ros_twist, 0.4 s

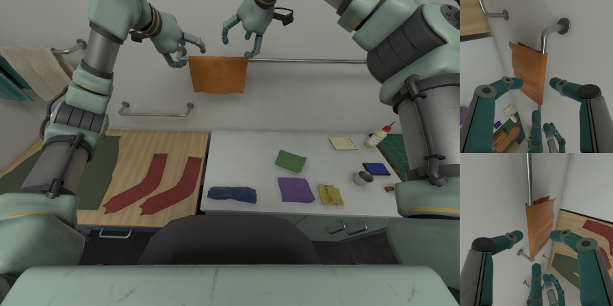R 693 -43 958, 58 24 -78, -76 51 -41, 65, tips 0 -34 147, 29 17 146, -47 27 147. L 682 141 939, 72 -29 -63, 68 46 57, 65, tips 0 34 146, 29 -17 146, -47 -27 147. Base. Head 0 52. Camera 104 1 1131, 62 0 -79, 0 -100 0

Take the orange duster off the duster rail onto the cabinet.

right_twist: {linear: {x: 0.080, y: 0.001, z: -0.064}, angular: {x: 0.00, y: 0.07, z: 0.01}}
right_gripper: {position: 0.066}
right_thumb: {thumb_x: 0.000, thumb_y: 0.000, thumb_z: 0.000}
right_index: {index_x: 0.000, index_y: 0.000, index_z: 0.000}
right_middle: {middle_x: 0.000, middle_y: 0.000, middle_z: 0.000}
left_twist: {linear: {x: 0.085, y: -0.003, z: -0.058}, angular: {x: 0.00, y: -0.14, z: 0.00}}
left_gripper: {position: 0.065}
left_thumb: {thumb_x: 0.000, thumb_y: 0.000, thumb_z: 0.000}
left_index: {index_x: 0.000, index_y: 0.000, index_z: 0.000}
left_middle: {middle_x: 0.000, middle_y: 0.000, middle_z: 0.000}
cmd_vel: {linear: {x: 0.000, y: 0.000}, angular: {z: 0.000}}
head: {pan: 0.00, tilt: 0.00}
